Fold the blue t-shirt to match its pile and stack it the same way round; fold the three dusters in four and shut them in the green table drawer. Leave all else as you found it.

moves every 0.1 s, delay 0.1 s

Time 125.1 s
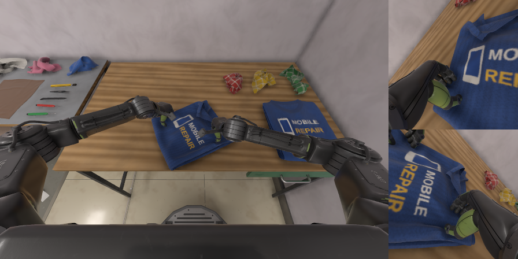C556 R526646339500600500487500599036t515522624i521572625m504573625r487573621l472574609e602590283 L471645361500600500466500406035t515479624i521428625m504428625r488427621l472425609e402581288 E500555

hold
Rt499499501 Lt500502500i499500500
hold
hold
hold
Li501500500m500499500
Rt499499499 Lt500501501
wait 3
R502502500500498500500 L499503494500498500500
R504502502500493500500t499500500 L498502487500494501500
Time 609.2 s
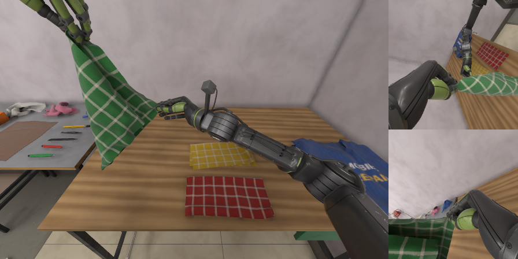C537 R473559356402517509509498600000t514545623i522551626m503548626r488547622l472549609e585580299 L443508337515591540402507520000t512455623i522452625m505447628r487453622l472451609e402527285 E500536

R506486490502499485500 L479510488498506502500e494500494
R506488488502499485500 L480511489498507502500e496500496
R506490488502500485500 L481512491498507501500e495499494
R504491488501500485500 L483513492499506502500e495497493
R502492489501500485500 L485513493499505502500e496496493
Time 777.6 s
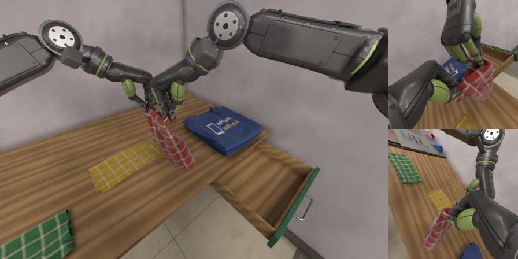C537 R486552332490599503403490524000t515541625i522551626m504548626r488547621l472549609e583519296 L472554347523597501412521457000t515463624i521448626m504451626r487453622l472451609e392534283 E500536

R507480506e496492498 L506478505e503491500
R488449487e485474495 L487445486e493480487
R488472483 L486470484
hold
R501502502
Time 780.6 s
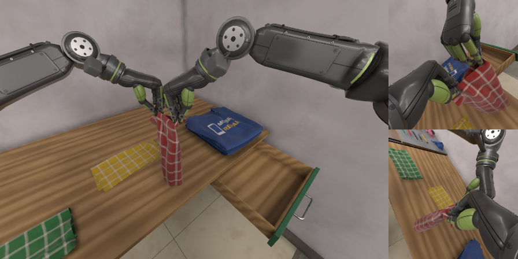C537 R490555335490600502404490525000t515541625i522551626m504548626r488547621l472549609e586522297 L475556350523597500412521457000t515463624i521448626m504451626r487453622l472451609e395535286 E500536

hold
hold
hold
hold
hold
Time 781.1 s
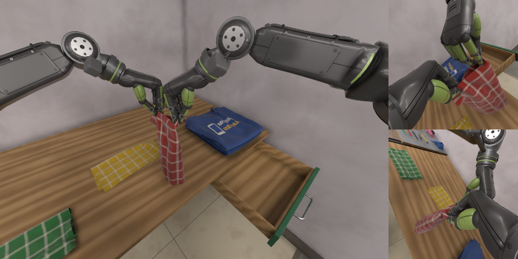C537 R490555335490600502404490525000t515541625i522551626m504548626r488547621l472549609e586522297 L475556350523597500412521457000t515463624i521448626m504451626r487453622l472451609e395535286 E500536

hold
hold
hold
hold
hold
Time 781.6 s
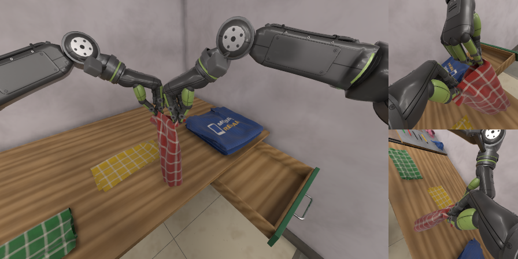C537 R490555335490600502404490525000t515541625i522551626m504548626r488547621l472549609e586522297 L475556350523597500412521457000t515463624i521448626m504451626r487453622l472451609e395535286 E500536

hold
hold
hold
hold
hold
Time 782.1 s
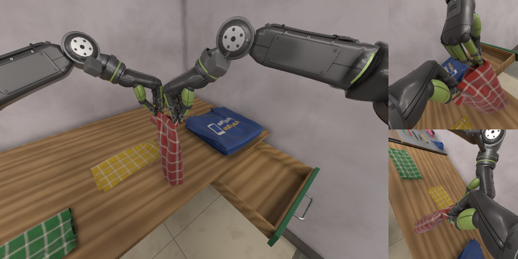C537 R490555335490600502404490525000t515541625i522551626m504548626r488547621l472549609e586522297 L475556350523597500412521457000t515463624i521448626m504451626r487453622l472451609e395535286 E500536

hold
hold
hold
hold
hold
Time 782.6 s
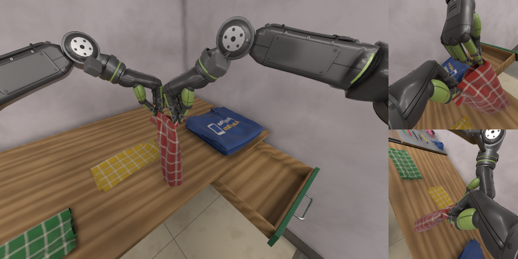C537 R490555335490600502404490525000t515541625i522551626m504548626r488547621l472549609e586522297 L475556350523597500412521457000t515463624i521448626m504451626r487453622l472451609e395535286 E500536

hold
hold
hold
R493500493 L493499493
R484500487 L484499486
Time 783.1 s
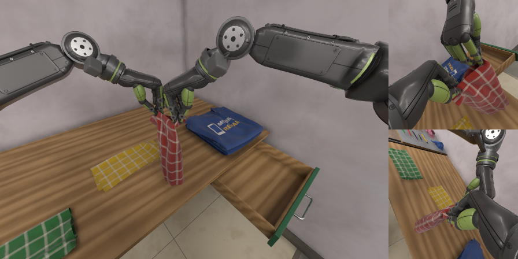C537 R490555335490600502404490525000t515541625i522551626m504548626r488547621l472549609e586522297 L475556350523597500412521457000t515463624i521448626m504451626r487453622l472451609e395535286 E500536

R473501480 L473499479
R467502475e479488501 L467499474
R465503473e477487500 L465500472
R467504473e476487499 L467500473
R469504474e476489499 L470501474
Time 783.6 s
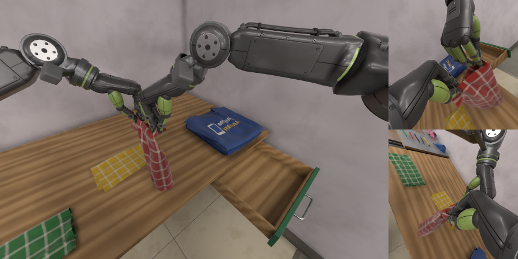C537 R476556325491600502404490525000t515541625i522551626m504548626r488547621l472549609e577517297 L461557340523597500412521457000t515463624i521448626m504451626r487453622l472451609e384539275 E500536

R471504474e475489498 L471502474
R471503474e474488496 L471502473
R470503473e472488495 L470502472
R469504471e470488494 L469503471
R469504471e469488492 L470504471
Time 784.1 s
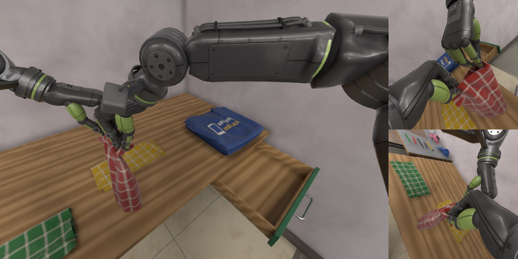C537 R459558311491600502404490525000t515541625i522551626m504548626r488547621l472549609e564510295 L444558326523597500412521457000t515463624i521449626m504451626r487453622l472451609e374545259 E500536

R472504474e470490492 L472504473
R476505478e474493493 L476505477
R483506484e481500498 L484506484
R491507490e488507504 L492508490
R501511499e498513510 L500512498
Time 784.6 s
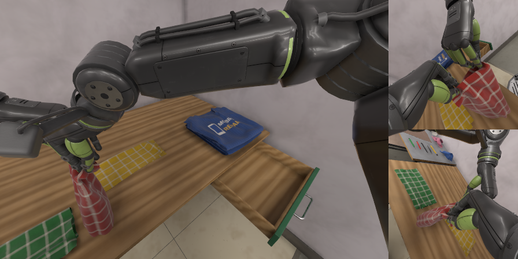C536 R445562299491600502404490525000t515541625i522551626m504548626r488547621l472549609e550506292 L430561314523597501412521457000t515463624i521449626m504451626r487453622l472451609e370551244 E500536

R508516505e504517514 L508516506
R513519510e509515512 L513519510
R515520512 L515520512
R516520512 L515520512
R515519511 L515519511
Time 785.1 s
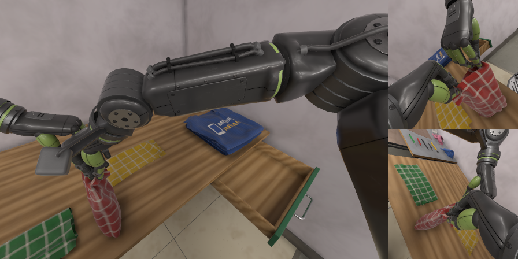C537 R448571302490600502404490525000t515541625i522551626m504548626r488547621l472549609e553513298 L434570316523597500412521457000t515463624i521449626m504451626r487453622l472451609e370552244 E500536

R516519512 L515519512
R517519512 L516518513
R518519513e512510506 L517518513
R518519513e512510505 L518519514
R518519513e512512505 L518519514
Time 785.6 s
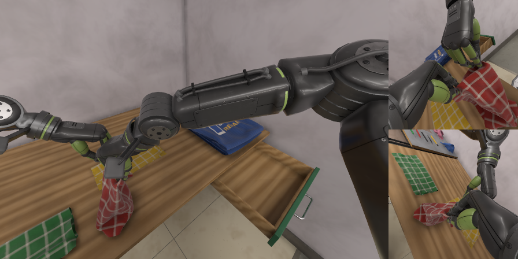C537 R456582309490599502404490524000t515541625i522551626m504548626r488547621l472549609e560519301 L442581324523597500412521457000t515463624i521449626m504451626r487453622l472451609e371552252 E500536

R518520514e513514506 L518519514
R518519514e513513505 L517518514
R518519514 L517518514
R519519514 L518519514e508499519
R519519513 L519519514
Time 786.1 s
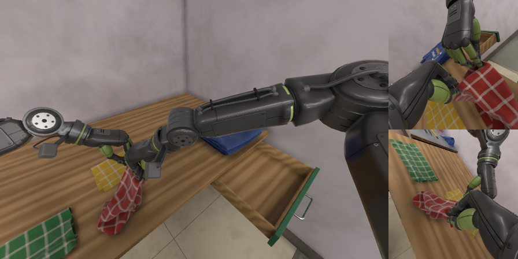C537 R466593317490600502404490524000t515541625i522551626m504548626r488547621l472549609e568526304 L451592332523597500412521457000t515463624i521449626m504451626r487453622l472451609e375552262 E500536

R519520514 L519519515
R520520515 L519520515
R520519515 L518519515
R520519515 L519518515
R520518515 L520517516
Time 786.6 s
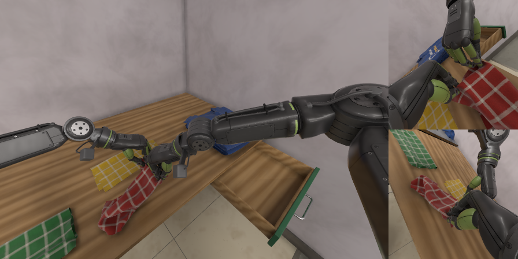C537 R475604325490600502404490524000t515541625i522551626m504548626r488547621l472549609e576535306 L461604340523597499412521457000t515463624i521448626m504451626r487453622l472451609e380554273 E500536

R520517516 L520516517500500501500
R521516516e514516499 L520515517500500502500
R522515517e514515498 L521515517499500502500
R522515517 L522515517499500502500
R522515517 L522514518499500503500e524502524
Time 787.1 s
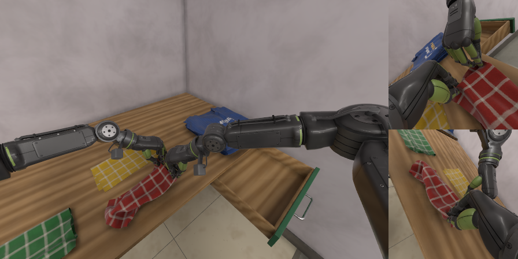C537 R486613334490599502403490524000t515541625i522551626m504548626r488547621l472549609e584545305 L471613349521598498412519457000t515463624i521448626m504451626r487453622l472451609e390557286 E500536

R522513517 L522512518499500503500e526500523
R523511517 L521510518500500503500
R522510517 L521508517500500502500
R522509516 L521507517500500502500
R521507516 L521506517499500502500
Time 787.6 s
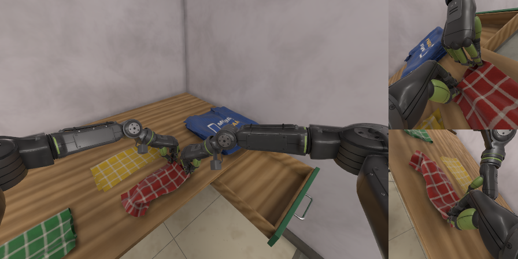C537 R497621344490599502403490524000t515541625i522551626m504548626r488547621l472549609e590554303 L483620359517599496411514457000t515463624i521448626m504451626r487453622l472451609e403558297 E500536

R520506516 L520504517
R517504513 L516503514500499501500
R512502508 L511502509
R506500503 L505500504501500501500
hold
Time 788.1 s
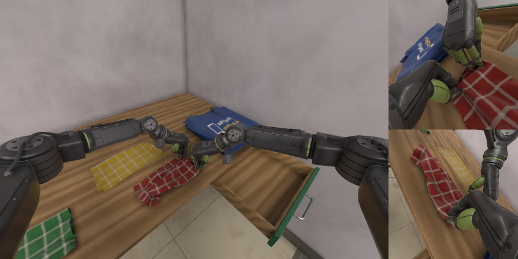C537 R506624351490599502404490524000t515541625i522551626m504548626r488547621l472549609e594560302 L492623367514599495411511456000t515463624i521448626m504451626r487453622l472451609e415561304 E500536

hold
L499498500500500500500
hold
hold
R501499498t505541476r499501500 Lt506460479
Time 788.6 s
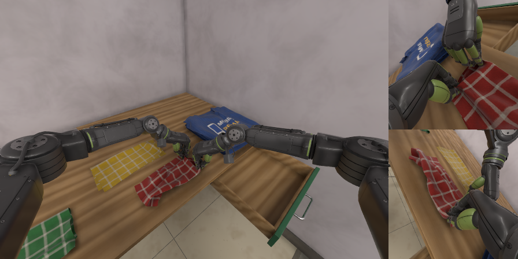C537 R507624352490599502404490524000t515541625i522551626m504548626r488547621l472549609e594561302 L492623367514599495410510457000t515463624i521448626m504451626r487453622l472451609e416561304 E500536

Rt503529485i498485493m501496496r499506501l499505501 Lt504472487i498515493m501505495r499494501l499494501
R502499498t501503496i499504499m500512500r499513501l498513501 L498498498t501497497i500494500m500487500r500486501l498485501
R503498498t499484500i499517501m500519501r499521501l500521501 L498497498t500516500i500482499m500479499r499477500l499478501
R503498498t498478500i496516499m500516500r500516500l500515500 L497497499t499521501i500481500m500483499r500484499l501480499
R503497498i497516498m500514499r501509499l501508499 L499497497t499520502i500483499m500486500r501491499l502488499
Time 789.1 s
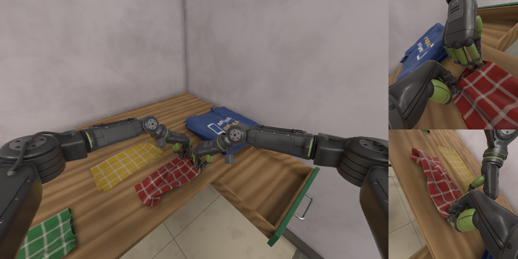C537 R508624352490600502403490524003t516540623i523558626m504559626r487560622l471562610e595561301 L492623367514599495411510456008t516463623i521441626m504439626r487439623l470437611e415561304 E500536

R503497498t500492500i499507499m500507499r501506499l501506499 L499498497t500507500i500493499m500494500r501494500
R503497498 L499497498t500501500i500499499
R502498498e500497500 L499497498i500501500r500497500
R502498498i500499500 L499497498
R501497499 L499498498
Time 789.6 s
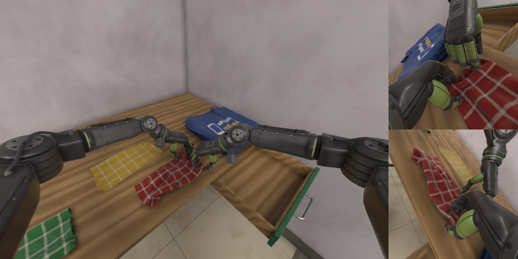C537 R510624351490600502403490524035t515522624i521572625m504572625r487572621l472574609e596560300 L491622367514599495411510457039t515480624i521426625m504427625r487427622l472425610e415561304 E500536

R501497499 L500498498
R500494499 L500494499
R500492499 L500491499
R500487499 L500487499
R500482499 L500482499
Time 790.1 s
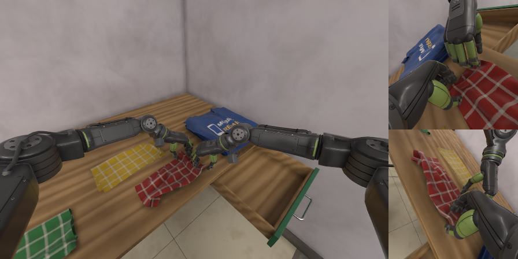C537 R510623351490600502403490524035t515522624i521571625m504572625r487572621l472574609e596560300 L491621366514599495410510457039t515480624i521427625m504427625r487426622l472425610e414560303 E500536

R500477499 L500477499
R500475499 L500475499e500486499
R500475499e500487500 L500476499e500485498
R499479498e500487499 L500478498
R499485499 L500485499
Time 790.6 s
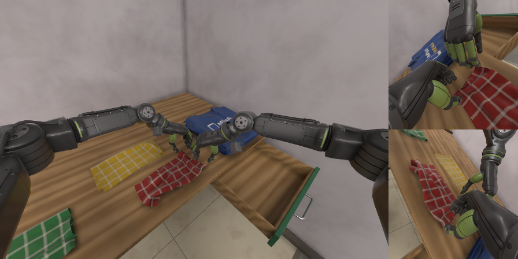C537 R510610351490600502404490524035t515522624i521571625m504572625r487572621l472574609e597553300 L491609366514599495411510457039t515480624i521427625m504427625r487426622l472425610e413553303 E500536

hold
hold
hold
hold
hold
R499499499
